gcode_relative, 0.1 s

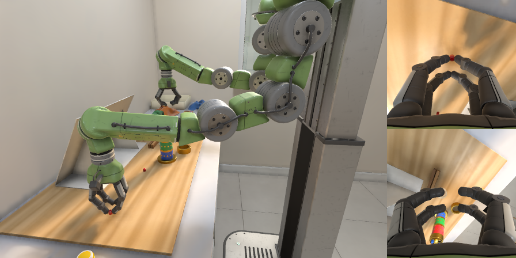R 545 -278 1000, 0 0 -100, -88 -47 0, 22, tips 18 -19 130, 18 19 130, -18 19 130, -18 -19 131. L 562 321 843, 0 0 -100, 98 20 0, 7, tips 18 12 147, 18 -11 147, -18 -7 146, -18 5 146. Base. Camera 238 777 1260, 15 -93 -34, -99 -16 -2

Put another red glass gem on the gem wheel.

T2 G91 G1 X-0.1 Y-4.8 Z5.1 A0.0 B0.0 C0.0 S0.0
